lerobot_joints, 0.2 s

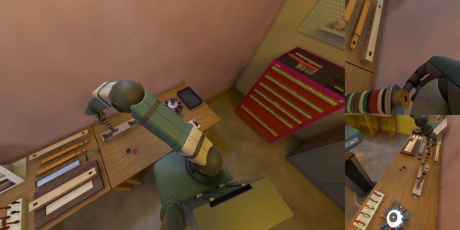R joints -42 51 82 4 -34, 582 470 293, 35 -13 -93, 36 93 1, 12, tips 17 27 106, 18 65 108, 6 44 70. Torso joints 780. Base. Camera 5 150 978, 50 -18 -84, -33 -94 0
{"j1.pos": -42.5, "j2.pos": 51.0, "j3.pos": 82.4, "j4.pos": 3.8, "j5.pos": -33.6, "grip.pos": 12, "thumb_x.pos": 17.1, "thumb_y.pos": 27.4, "thumb_z.pos": 106.4, "index_x.pos": 17.5, "index_y.pos": 64.7, "index_z.pos": 107.6, "middle_x.pos": 6.4, "middle_y.pos": 43.6, "middle_z.pos": 69.5, "t1.pos": 780.0, "forward.pos": 0.0, "left.pos": 0.0, "turn_left.pos": 0.0}

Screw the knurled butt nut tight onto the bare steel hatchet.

{"j1.pos": -41.4, "j2.pos": 52.3, "j3.pos": 78.3, "j4.pos": 11.5, "j5.pos": -8.3, "grip.pos": 0, "thumb_x.pos": 17.3, "thumb_y.pos": 30.9, "thumb_z.pos": 104.6, "index_x.pos": 18.3, "index_y.pos": 59.4, "index_z.pos": 105.4, "middle_x.pos": 6.4, "middle_y.pos": 43.6, "middle_z.pos": 66.6, "t1.pos": 780.0, "forward.pos": 0.1, "left.pos": 0.0, "turn_left.pos": 0.0}
